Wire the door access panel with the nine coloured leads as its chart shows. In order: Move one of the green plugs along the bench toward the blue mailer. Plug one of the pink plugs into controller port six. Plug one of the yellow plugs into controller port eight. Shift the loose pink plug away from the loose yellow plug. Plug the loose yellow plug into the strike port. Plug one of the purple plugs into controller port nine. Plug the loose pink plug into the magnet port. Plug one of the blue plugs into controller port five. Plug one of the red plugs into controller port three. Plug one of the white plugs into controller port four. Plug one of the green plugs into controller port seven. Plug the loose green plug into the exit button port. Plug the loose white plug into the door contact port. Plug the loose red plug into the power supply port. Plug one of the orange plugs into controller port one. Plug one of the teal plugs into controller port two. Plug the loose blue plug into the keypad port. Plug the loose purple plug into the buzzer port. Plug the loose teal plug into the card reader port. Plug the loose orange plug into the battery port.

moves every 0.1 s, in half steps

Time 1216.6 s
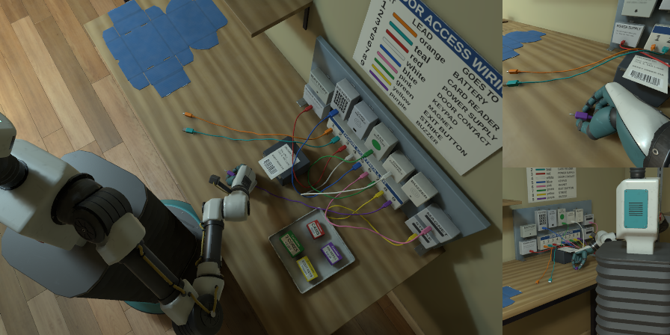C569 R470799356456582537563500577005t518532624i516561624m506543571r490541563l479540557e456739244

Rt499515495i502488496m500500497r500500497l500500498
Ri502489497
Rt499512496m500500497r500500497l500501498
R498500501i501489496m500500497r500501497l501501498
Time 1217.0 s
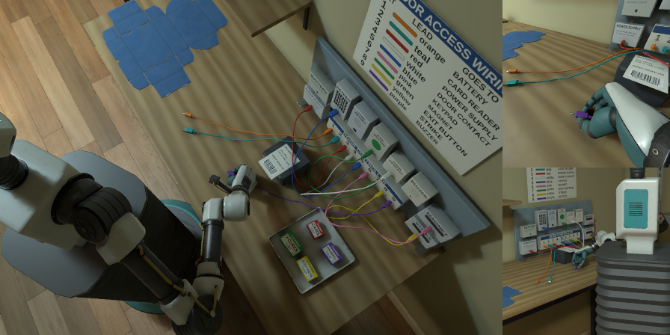C569 R470799356456582537563500577000t518535623i517558624m506543567r490541560l478540554e456740244

Rt499513496i501488496m500500497l501501498
Rm500500497r500501498l500501498
R498498501497502499500t500520493i503482493m500501498
R500494500497506499500t501523490i504478490r499501498l500501499
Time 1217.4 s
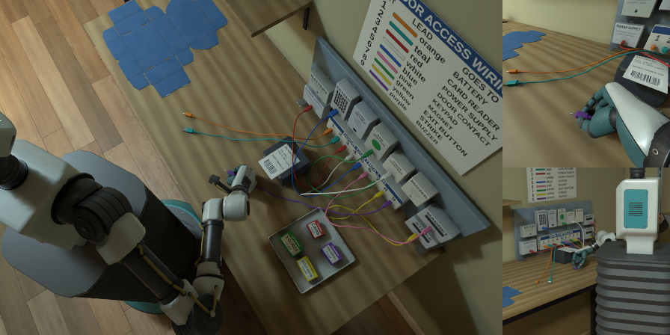C569 R470799356456582537564500577000t518536623i517559624m507544564r490542557l478541552e456739243

R500486500500514500500t500521492i503479491m500501499l500501499
R500476500500520500500t500513496i502486495
R501468497500526500500t499508498i501491497r500501499
R504462494500534500500t501509497
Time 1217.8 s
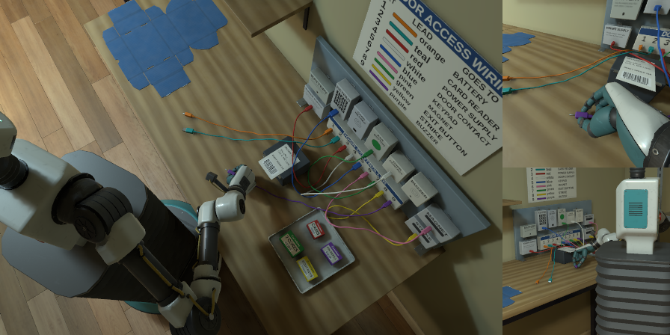C569 R471795355461582542573500568001t516535624i517558624m507545563r490542556l478542551e455738241

R507460491500542500500t501512496i500489496
R511458489503550501500t502515495i502487495
R515456488503556501500t502517494i503484494
R518456486503560501500t502520492i503482492
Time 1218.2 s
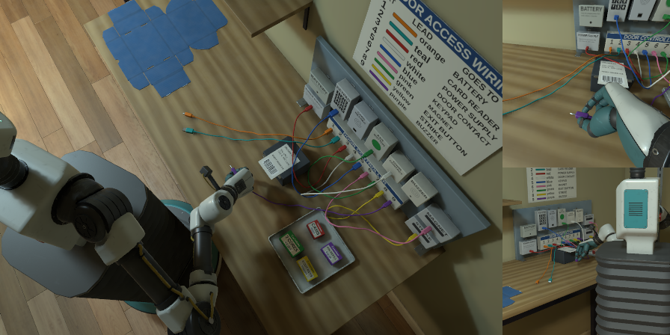C569 R474787353477582553591500541001t517536624i516558624m507545563r490543556l478542551e454734238

R520458486502562499500t503522491i504479491
R524458484504564499500t503524489i505477489
R524460484504562500500
R530460484504562500500t502524490
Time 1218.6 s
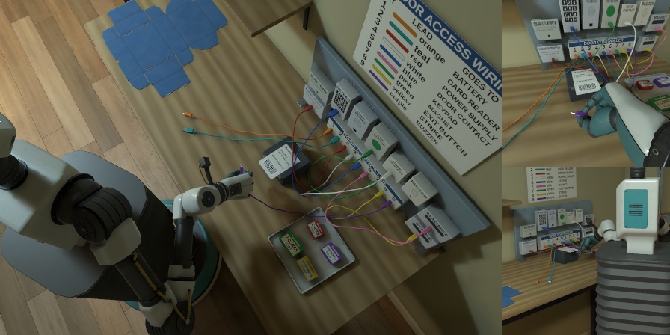C569 R480778349501580560600499499000t518537623i516558624m507545563r490543556l478542551e434754243

R537460484504562500500
R543458483506562500500
R550456481507562497500
R560452479509564495500
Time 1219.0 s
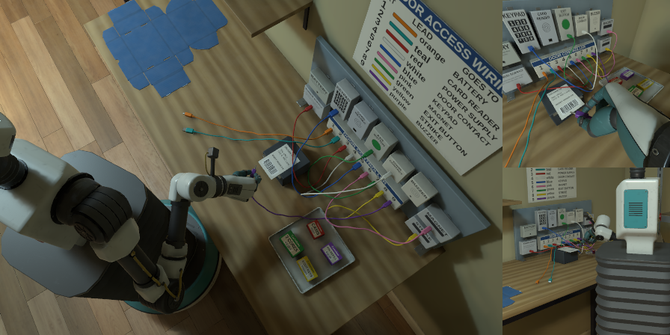C569 R489770344527577557590500457000t518537623i516558624m507545563r490543556l478542551e426768261

R573452478508562493500
R591448476510558492500
R607446472507556491500
R618446467507554491500
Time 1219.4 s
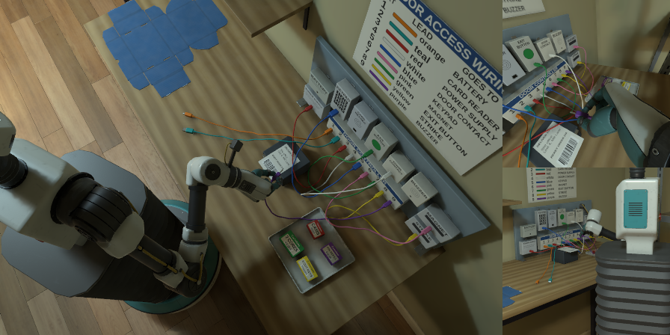C569 R508760338553572545565500424000t518537623i516558624m507545563r490543556l478542551e444765270

R618454467506550493500
R620458467502544495500
R621464464500538500500
R622470461497532503500
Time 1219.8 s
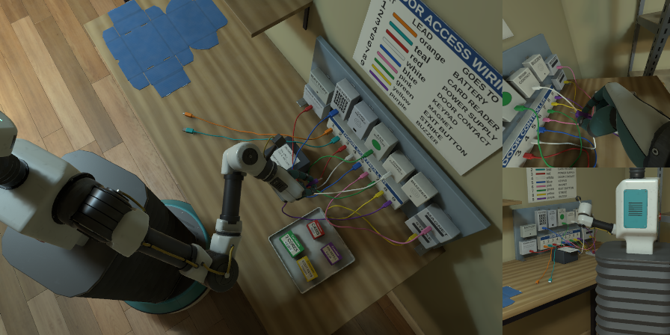C569 R534752330567569528538500408000t518537623i516558624m507545563r490543556l478542551e466751272

R623474459497526508500
R626480454496518512500
R626488449495508515500
R624498448495496515500
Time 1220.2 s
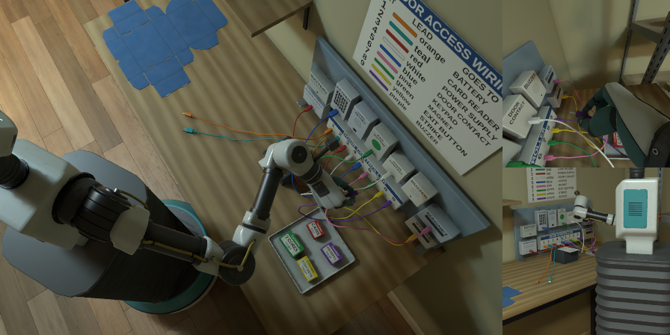C569 R560748320565574517525500403000t518537623i516558624m507545563r490543556l478542551e477739276

R618508455496486512500
R606512470496480512500
R587516488495478510500
R566516505496476506500
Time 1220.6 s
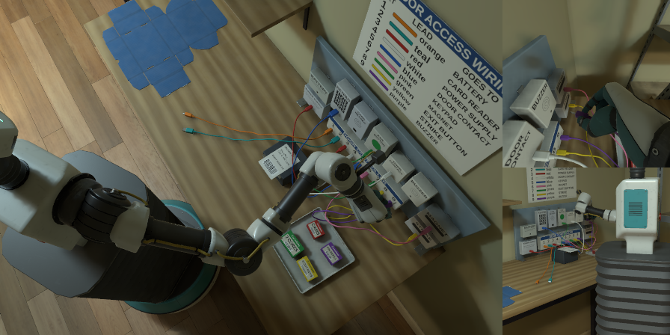C569 R582751313555580521535501406000t518537623i516558624m507545563r490543556l478542551e481734283

R548516514497480503500t501523490i505476489
R529510514498486501500
R515506511498490501500
Rt500521491i504478490
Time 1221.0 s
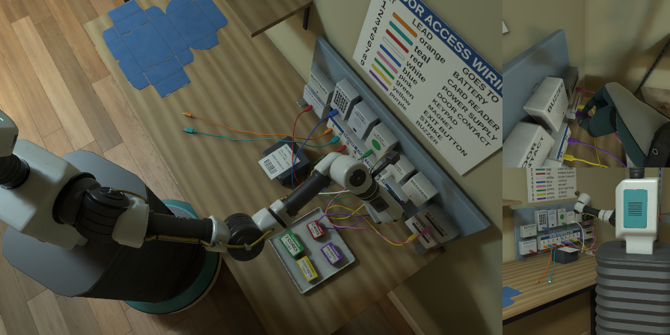C569 R589754315551582525544500410000t518537623i516558624m507545563r490543556l478542551e482734291

Rt499512496i503486495
R496496501t498508498i501490497
Ri500490496
Rt499509497
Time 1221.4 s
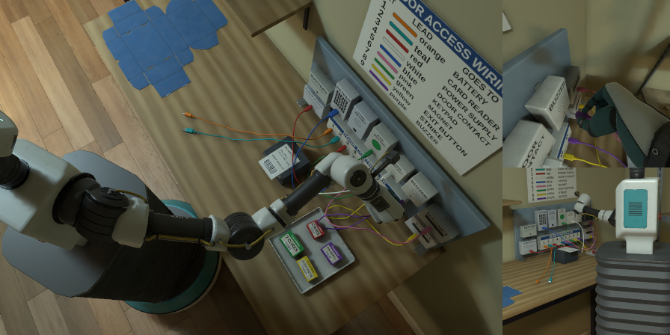C569 R590754315551582526545500410002t517535624i516558624m507545563r490543556l478542551e482734291

Rt501512496i502489496
hold
R503496501498494501500
R508494505497490503500
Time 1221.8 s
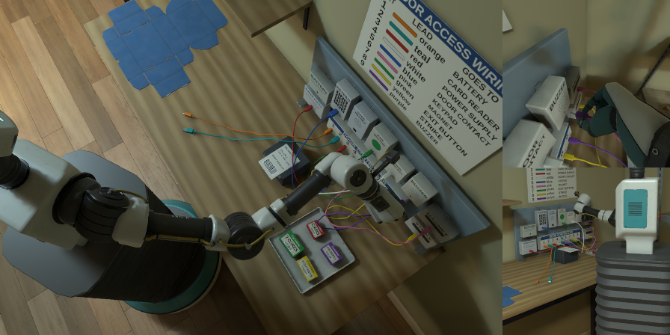C569 R590754316551582526546500411001t517535624i516558624m507545563r490543556l478542551e482734292

R509494507
R507496506
R504498505
R504496505
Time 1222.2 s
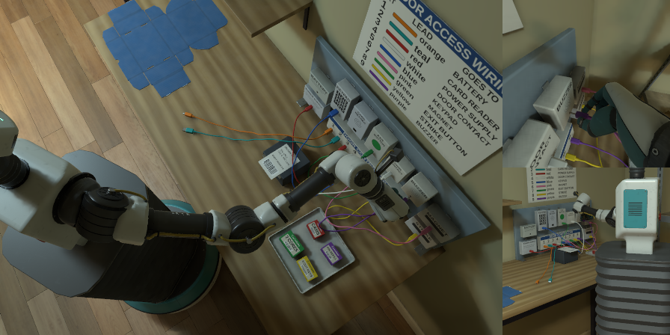C569 R592754317549583527548500413001t517535624i516558624m507545563r490543556l478542551e483733296

R504496505
R506494504503502501500
R504496505503504501500
R505496507503506501500t501514495i502486495
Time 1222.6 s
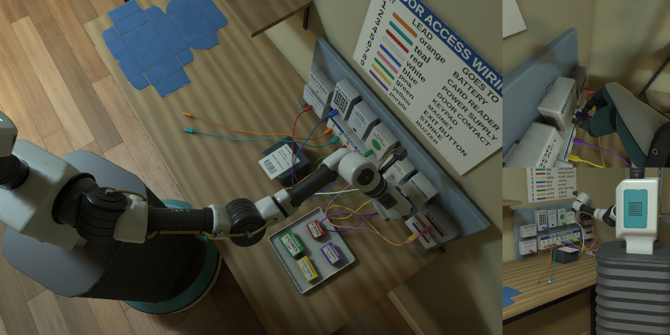C569 R594754318548583527547501412001t516535624i516558624m507545563r490543556l478542551e483732300

R502498506503504501500t502517494i502484494
Rt503520493i503481493
Rt504522492i504478491
Rt504524490i505476489
